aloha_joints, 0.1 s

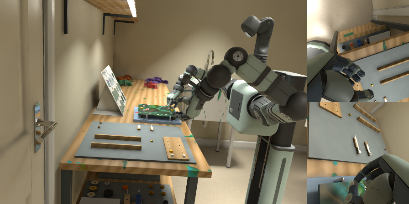R joints 146 90 52 128 66 -13 -88, 387 -299 90, 0 1 -100, 73 68 1, 2, tips 15 27 90, 15 47 92, 6 37 53, -8 36 47. L joints 145 72 68 92 85 -38 65, 473 334 268, 56 -79 -24, 14 -19 97, 25, tips 12 -21 105, 18 -58 106, 4 -58 106, -10 -58 102. Torso joints 621. Base. Camera 622 1200 500, -8 -97 -24, -99 5 9
[2.537, 1.257, 1.181, 1.610, 1.476, -0.670, 1.141, 0.31, 0.012, -0.021, 0.105, 0.018, -0.058, 0.106, 0.004, -0.058, 0.106, -0.010, -0.058, 0.102, 2.543, 1.577, 0.915, 2.238, 1.152, -0.219, -1.535, 0.03, 0.015, 0.027, 0.090, 0.015, 0.047, 0.092, 0.006, 0.037, 0.053, -0.008, 0.036, 0.047, 0.621, 0.000, 0.000, 0.000]

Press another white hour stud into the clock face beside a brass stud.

[2.537, 1.256, 1.181, 1.610, 1.476, -0.669, 1.142, 0.31, 0.012, -0.020, 0.105, 0.018, -0.058, 0.106, 0.004, -0.058, 0.106, -0.010, -0.058, 0.102, 2.554, 1.655, 0.928, 2.127, 1.249, -0.254, -1.715, 0.00, 0.015, 0.034, 0.087, 0.016, 0.041, 0.088, 0.006, 0.037, 0.053, -0.008, 0.036, 0.047, 0.621, 0.000, 0.000, 0.000]
